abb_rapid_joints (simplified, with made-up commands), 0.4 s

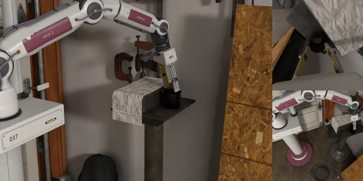R joints -68 62 50 0 51 4, 314 711 845, 11 25 -96, -90 44 1, 60. Camera 1176 -974 1416, -50 81 -30, 85 52 0
MoveAbsJ [-67.6,62.5,50.0,-0.3,51.5,3.7], v10, fine, tool0;
g_MoveTo 60.1;

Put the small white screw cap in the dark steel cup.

MoveAbsJ [-67.5,58.8,52.0,0.1,52.5,3.4], v80, fine, tool0;
g_MoveTo 100.0;
